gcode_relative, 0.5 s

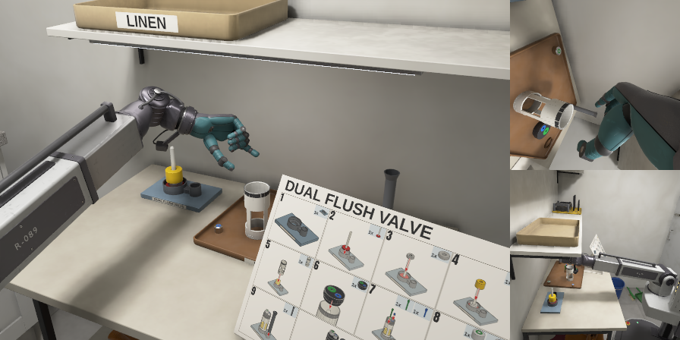R 738 127 195, 15 -83 -54, 99 17 0, 44, tips 15 4 122, 15 90 122, 7 36 86, -9 32 78, -19 32 70. Base. Camera 119 -657 661, 57 69 -44, 76 -65 -1

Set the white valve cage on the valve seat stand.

G91 G1 X1.0 Y-8.0 Z3.4 A-2.8 B-0.4 C0.0 S43.9
